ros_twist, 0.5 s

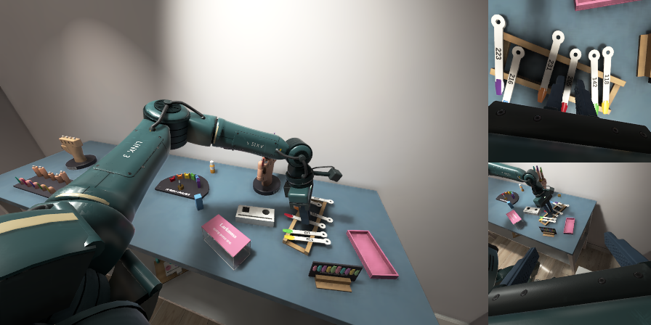R 285 -283 355, 60 57 -56, 74 -66 12, 110. L 511 116 33, 6 -27 -96, -98 -19 -1, 19. Base. Head 35 31. Camera 103 52 440, 70 49 -51, 57 -82 0

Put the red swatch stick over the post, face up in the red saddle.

right_twist: {linear: {x: 0.000, y: 0.000, z: 0.000}, angular: {x: 0.00, y: 0.00, z: 0.00}}
right_gripper: {position: 0.110}
left_twist: {linear: {x: 0.000, y: 0.000, z: -0.011}, angular: {x: 0.00, y: 0.01, z: 0.00}}
left_gripper: {position: 0.019}
cmd_vel: {linear: {x: 0.000, y: 0.000}, angular: {z: 0.000}}
head: {pan: 0.00, tilt: 0.00}
